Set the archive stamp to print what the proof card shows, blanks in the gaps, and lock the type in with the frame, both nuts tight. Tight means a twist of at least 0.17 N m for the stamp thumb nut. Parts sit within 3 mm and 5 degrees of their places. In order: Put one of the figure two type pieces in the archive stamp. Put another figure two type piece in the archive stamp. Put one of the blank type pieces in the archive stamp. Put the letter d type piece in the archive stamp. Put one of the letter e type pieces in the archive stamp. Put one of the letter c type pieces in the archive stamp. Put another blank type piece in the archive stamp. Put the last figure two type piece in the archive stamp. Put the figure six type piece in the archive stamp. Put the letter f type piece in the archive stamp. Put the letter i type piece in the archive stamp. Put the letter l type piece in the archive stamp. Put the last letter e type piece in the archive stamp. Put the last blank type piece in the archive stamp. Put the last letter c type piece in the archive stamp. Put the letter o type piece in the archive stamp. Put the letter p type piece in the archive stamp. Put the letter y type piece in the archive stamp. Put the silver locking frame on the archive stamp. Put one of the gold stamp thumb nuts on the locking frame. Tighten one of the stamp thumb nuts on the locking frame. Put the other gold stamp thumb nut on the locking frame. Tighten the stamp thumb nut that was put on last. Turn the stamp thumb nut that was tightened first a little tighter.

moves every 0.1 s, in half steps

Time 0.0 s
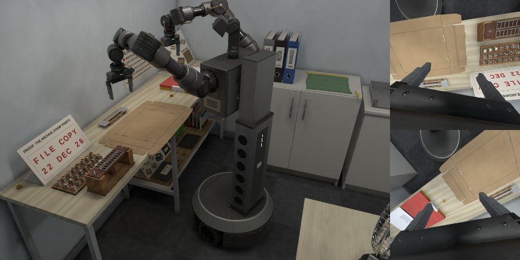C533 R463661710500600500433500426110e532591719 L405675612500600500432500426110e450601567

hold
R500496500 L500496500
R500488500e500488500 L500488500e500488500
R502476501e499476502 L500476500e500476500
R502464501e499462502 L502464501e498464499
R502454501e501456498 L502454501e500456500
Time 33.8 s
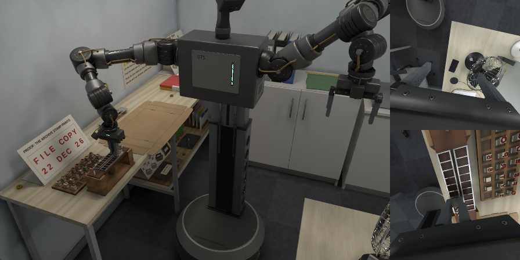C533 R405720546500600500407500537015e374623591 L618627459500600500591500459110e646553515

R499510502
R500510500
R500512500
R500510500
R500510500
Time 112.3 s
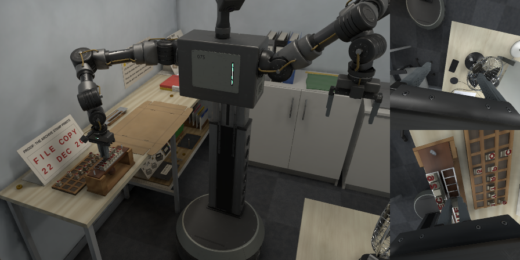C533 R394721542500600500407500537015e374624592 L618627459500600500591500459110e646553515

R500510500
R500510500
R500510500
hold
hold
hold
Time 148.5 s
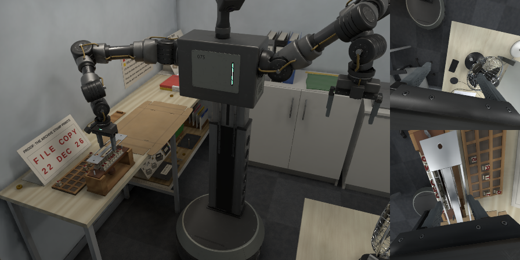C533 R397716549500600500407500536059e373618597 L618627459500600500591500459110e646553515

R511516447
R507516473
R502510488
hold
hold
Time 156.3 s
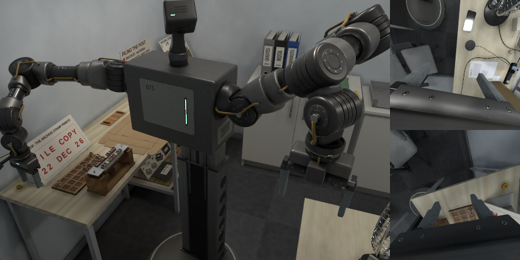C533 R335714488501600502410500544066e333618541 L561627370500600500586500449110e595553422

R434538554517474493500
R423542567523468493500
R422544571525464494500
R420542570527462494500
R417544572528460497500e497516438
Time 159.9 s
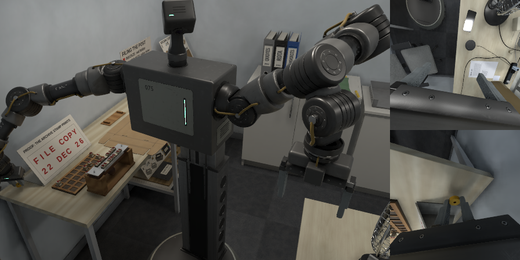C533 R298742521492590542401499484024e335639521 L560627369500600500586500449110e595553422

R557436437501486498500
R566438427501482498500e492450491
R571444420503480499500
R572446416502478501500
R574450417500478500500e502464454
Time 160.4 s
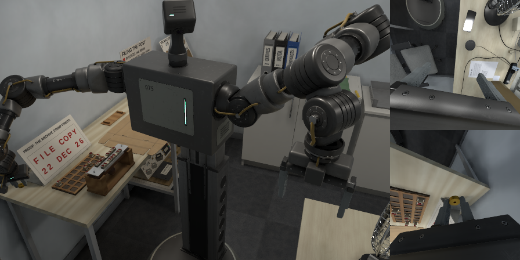C533 R314727501485590541405499467024e334627519 L560627369500600500586500449110e595553422

R574450417501478498500e507458441
R574450417501476498500e512450426 Le500500500
R574450417501474498500e519446416 Le500500500
R571452418502474501500e524446415
R572450416500474500500e531444413
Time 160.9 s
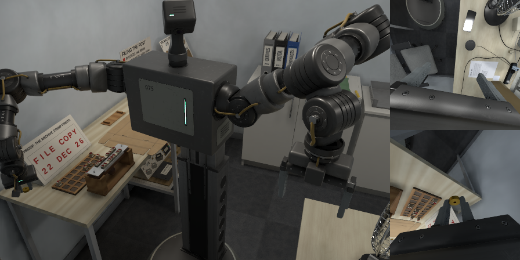C533 R332715481477590537415499448024e337615501 L560627369500600500586500449110e595553422

R572450416500474500500e537446413
R574450417501474498500e547444410
R574452417503474499500e556444409
R572450416500476500500e559444416
R575450415500476500500e570442416
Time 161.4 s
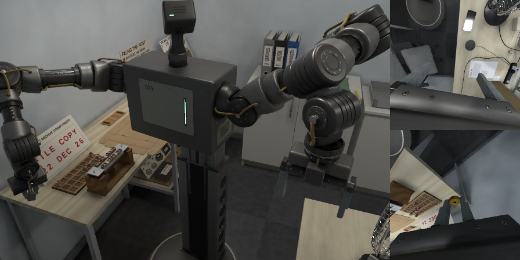C533 R350702460469590531428499430024e349601479 L560627369500600500586500449110e595553422

R574450417500476500500e571448425
R573450419501476498500e571456433
R574450417501478498500e575454439
R571450418500480500500e585450440
R569452420500482500500e585456446
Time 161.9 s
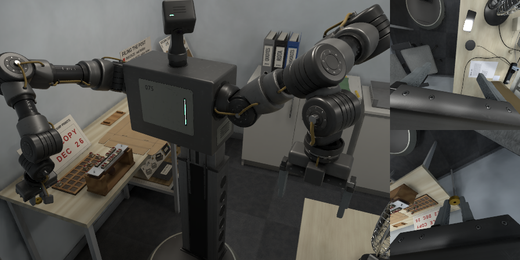C533 R368690439464590525443500418024e368588462 L560627369500600500586500449110e595553422

R561458430500484500500
R548468444500488500500
R530480466500492500500
R513490485
hold
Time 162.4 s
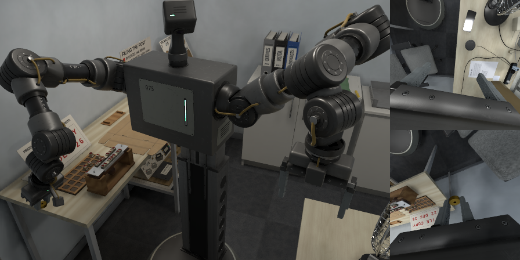C533 R377684429462590522449500414024e380584455 L561627369500600500586500449110e595553422

hold
hold
B499500499
B493500492
B482500478
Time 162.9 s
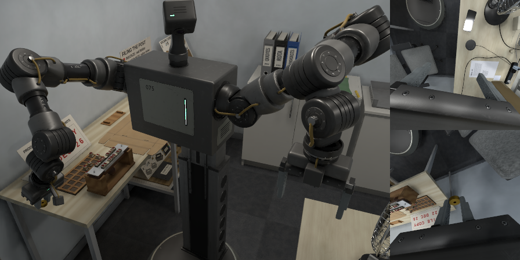C533 R377684432463590523448500415024e380584457 L559628369500600500585500448110e595553422

B469501463
R500496513 L499494510 B457502449
R499496515 B448503439
B443503433
L501500503 B440504430
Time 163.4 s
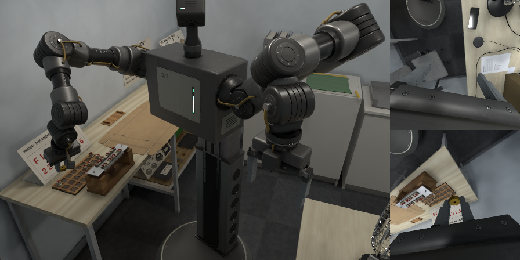C533 R378684481469590530431500428024e385584500 L542627380500600500572500431110e589553423

B441504431
B445503437
B451503445
B461502455
L499500497 B473501470
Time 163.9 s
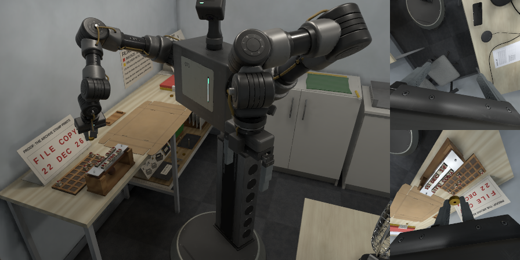C533 R390684528475590536417499444024e402583547 L529627394500600500556500417110e582553425

R496502492 L498502493 B486501485
B496500490
R497502491 L497506491 B501500481
R497502497 B501500464
R496502505 L494498504 B500500448
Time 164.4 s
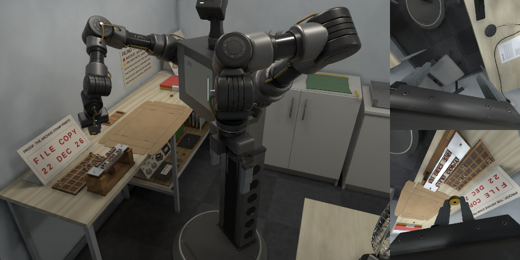C533 R390684539479590539412500452024e405584559 L517628394500600501548501412110e576553423

L494494511 B500500438
B500500435
R501500503 B500500438
B500500448
B500500461
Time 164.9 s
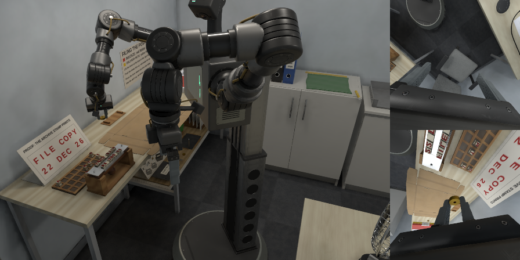C533 R390684572488590542404500472024e410584587 L482627402500600500528500404110e545553417

L505500497 B500501478
R501498498
R501498496 L506498500
hold
hold
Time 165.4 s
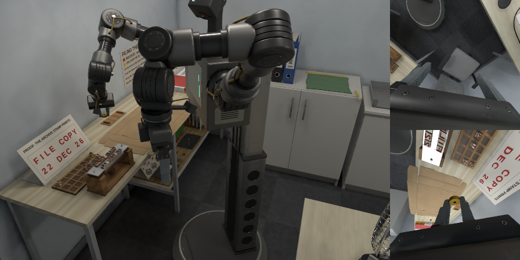C533 R391684575489590542403500474024e411584591 L479627403500600500525500403110e540553417

hold
hold
L499500502
hold
hold
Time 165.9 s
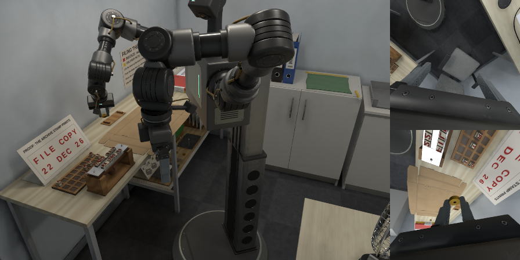C533 R391684575489590542403500474024e411584591 L479627403500600500525500403110e540553416

hold
hold
R499504502 L499502502 B500500500
R500514500e500514500 L499514502e500514500
R500530500e500530500 L500530500e500532500
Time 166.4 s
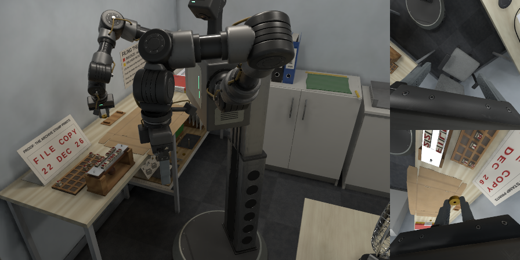C533 R391686575489590542403500474024e411585591 L479629403500600500525500403110e540554416

R500546500e500546500 L501546498e501546498
R500556500e498554499 L501556498e502552494
R500552500e498552499 L500554500e501550496
R500550500e500548500 L499550502e501548498
R500546500e500546500 L499546502e500546500
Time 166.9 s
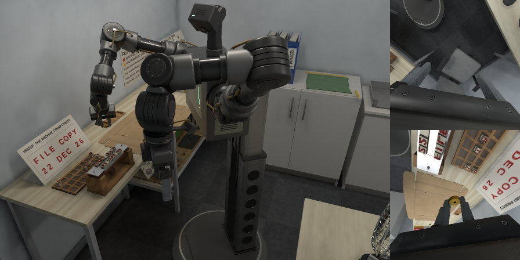C533 R391699575489590542403500474024e411597591 L479642403500600500525500403110e540566415

R502542501e500544500 L502542501e499544502
R502542501e500544500 L502542501e499544502
R500546500e500544500 L500544500e500546500
R500542500e502542501 L500540500e499544502
R500528500e503532503 L500528500e500534506
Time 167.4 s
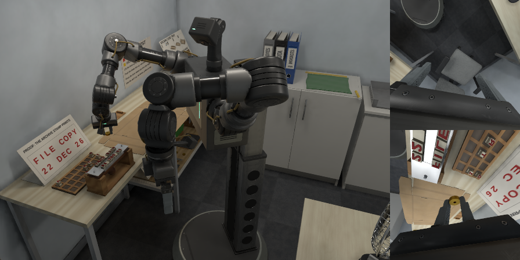C533 R391710574489590542403500474024e411608591 L479653403500600500525500403110e540577416

hold
hold
hold
hold
R500502500
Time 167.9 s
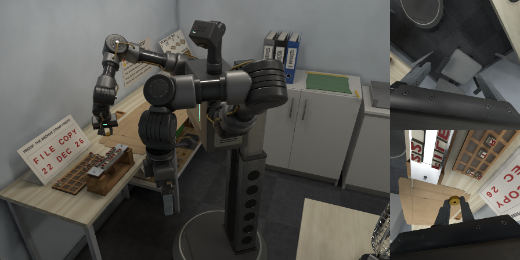C533 R391710575489590542403500474024e411610591 L479653403500600500525500403110e540579416

hold
R507502498500478500500
R519504494500448500500
R527504490500424500500
R528504486500412500500 L502500501
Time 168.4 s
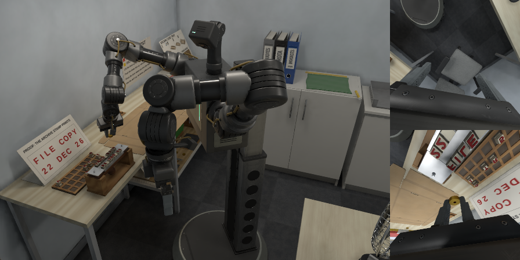C533 R395711573474590535419500441024e412608592 L479654403500600500525500403110e540579416

R526506485498408499500
R524508485499408497500e502484526
R526508485501408498500e497494535
R528510484500406500500e483520558
R532512481498408499500e478536573
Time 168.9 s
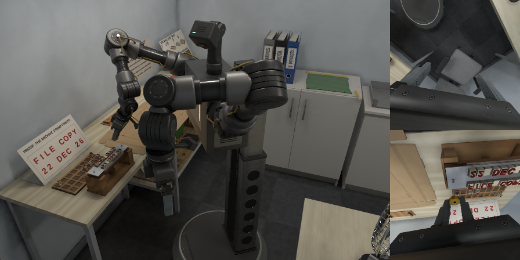C533 R401713569457590506487500401024e411606600 L479654403500600500525500403110e540580416

R535518482498412499500
R532522487500436500500
R523524493500468500500
R515520494
hold
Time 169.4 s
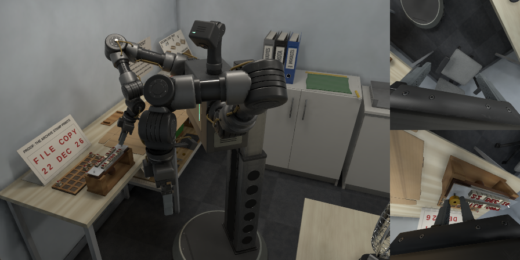C533 R407718566458590489524500403024e408614609 L479654403500600500525500403110e540580416

R503504499
hold
hold
hold
hold
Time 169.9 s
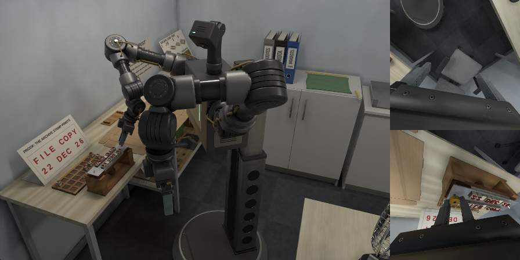C533 R407718566458590490524500403024e407615609 L479654403500600500525500403110e540580416

R498500499
R498502499
R500506500
R500508500499500502500
R500508500
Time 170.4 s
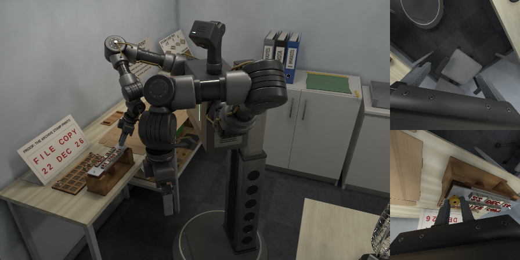C533 R407719566457590490524500403024e407616608 L479654403500600500525500403110e540580416

R500508500
hold
hold
hold
R499502502500500500514
R499502502500500500510
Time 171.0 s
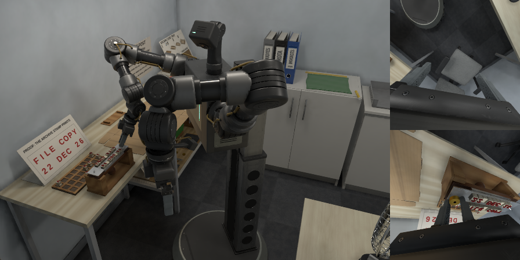C533 R407720566457590489524500403024e407617608 L479654403500600500525500403110e540580416

hold
hold
R500500500503500492500
R502500501506500481500
R502500501507500473500
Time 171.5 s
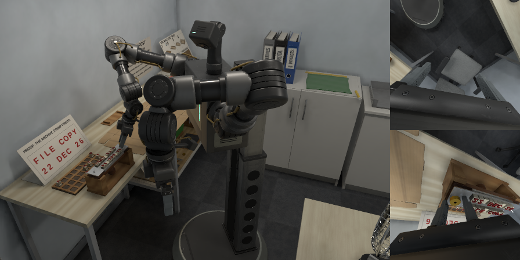C533 R407721566465593492524501403034e407617611 L479654403500600500525500403110e540580416

R502502501506500468500
R502502501508500469500
R507502498509500467500e512462489
R508502496507500466500e538398428
R503496499505500472500e552382406
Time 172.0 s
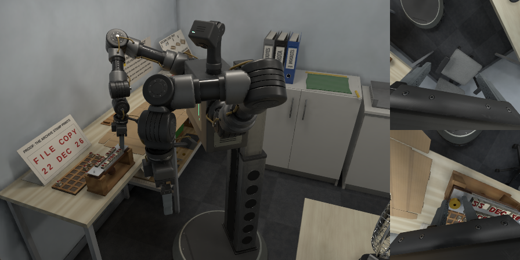C533 R408722566491600498524500403034e410609610 L479653404500600500525500403110e540580416

R499492502504502482500
R499496502503502491500
hold
hold
hold
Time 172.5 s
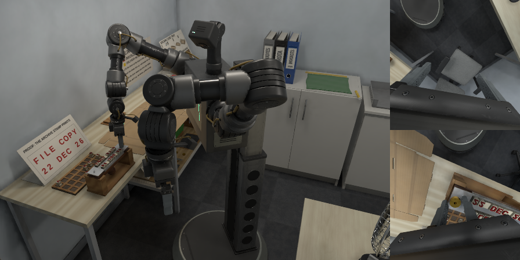C533 R408721567498600500523500403034e414600603 L479653404500600500525500403110e540580416

R503498499
hold
R502498501
R502498501
hold
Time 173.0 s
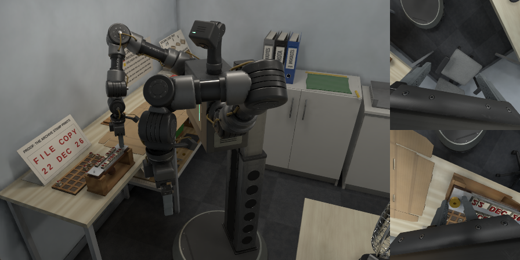C533 R408721566497600500523500403034e414600603 L479654403500600500525500403110e540580416

L500500500
hold
hold
R500500500500502500500
R500500500500506500478
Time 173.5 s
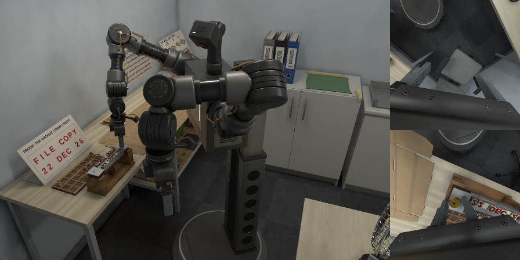C533 R408720566497600500522501402034e414600603 L479654403500600500525500403110e540580416

R500500500e496506507
hold
hold
R501500498498506499500
R501500498498544499500e482532536
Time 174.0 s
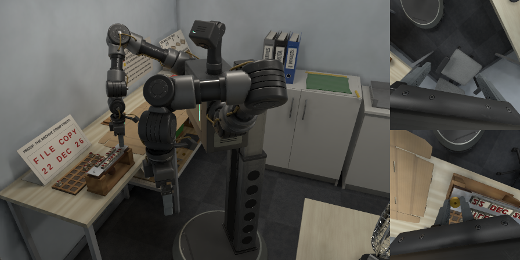C533 R408720566497600500516501401024e414601603 L479654403500600500525500403110e540580416

R501500498498584499500e468566565
R501500498496612501500e462592578
R500500500494620500500e474574561
R500500500494624500500
R500500500496620501500
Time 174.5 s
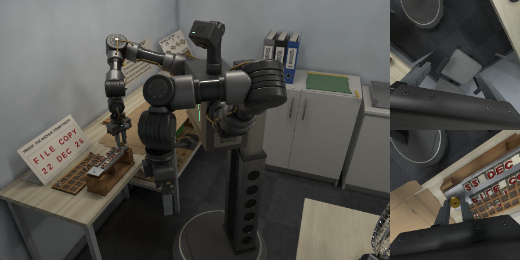C533 R408720566498600500428499430024e407616616 L479654403500600500525500403110e540580416

R500500500497592501500
R500500500497564501500
R500500500497546501500
R500500500497542501500
R500500500499540502500
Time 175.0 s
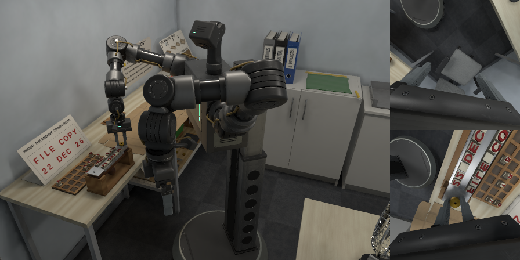C533 R408720566498600500403498475024e407618618 L479654403500600500525500403110e540580416

R502500501499540502500
R502500501499540502500
R502500501498540499500
R502502501498540499500e499500502
R502500501498542499500
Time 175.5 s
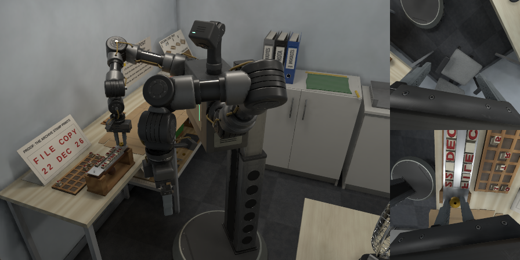C533 R408721566498600500401498510024e406619618 L479654403500600500525500403110e540580416

R502500501499540502500
R502500501500540500500
R502500501500540500500
R502500501498540499500
R502500501498540499500
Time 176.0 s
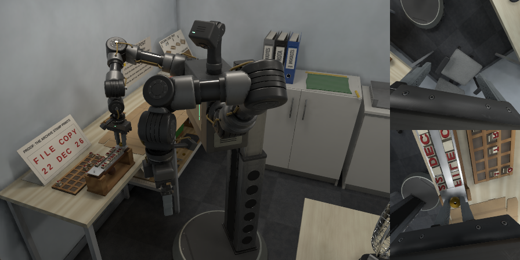C533 R408721566498600500410498543024e406620619 L479654403500600500525500403110e540580416

R504500501500540500500
R504500501500540500500
R504500499498540499500
R502500501500500500500
hold
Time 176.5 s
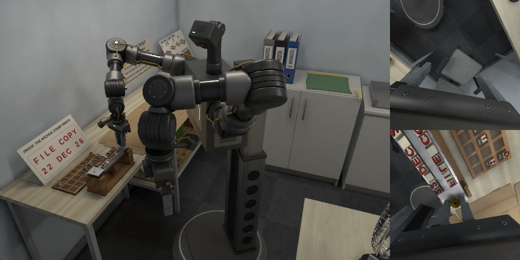C533 R408721566497600500420498560024e406621619 L479654403500600500525500403110e540580416

hold
hold
hold
R502500501500504500500
R502500501501534496500
R502500501500568494500
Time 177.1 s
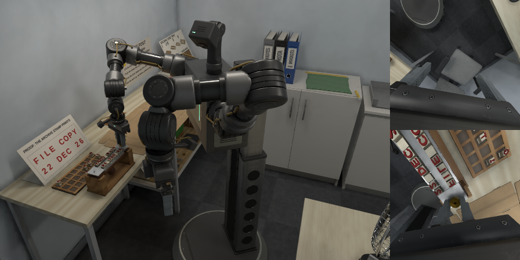C533 R408721566498600501429498570024e406622619 L479654403500600500525500403110e540580416

R502500501499590496500e498508506
R502500501499590497500
R502500501498570499500
R502500501498548499500
R502500501498536499500
